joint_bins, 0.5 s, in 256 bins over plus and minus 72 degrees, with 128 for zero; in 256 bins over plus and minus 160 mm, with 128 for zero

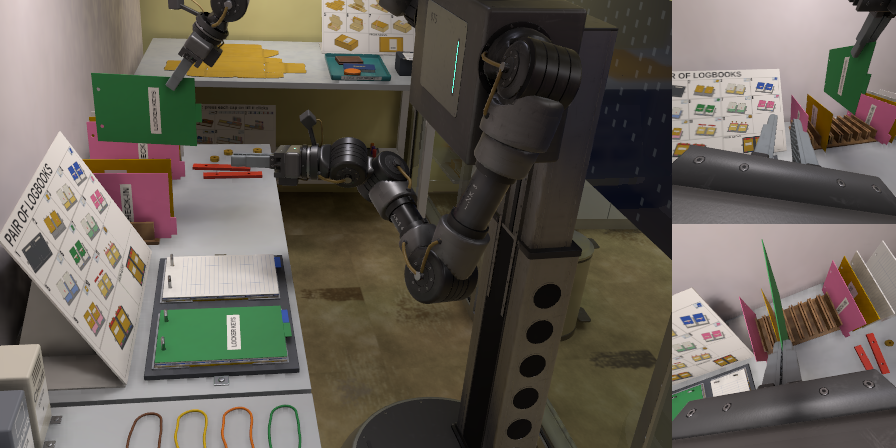R joints 119 25 -116 108 -71 -14 3, 622 -221 1165, 56 -12 -82, -21 -98 0, 1. L joints 14 0 -68 118 64 -30 -36, 507 -24 1072, 97 -24 -4, -24 -94 -24, 20. Torso joints 826. Base. Camera 613 1293 1616, -20 -87 -46, -98 20 5

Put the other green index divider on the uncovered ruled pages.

130 114 125 124 130 133 140 0 138 124 121 121 135 126 145 53 127 128 128 128
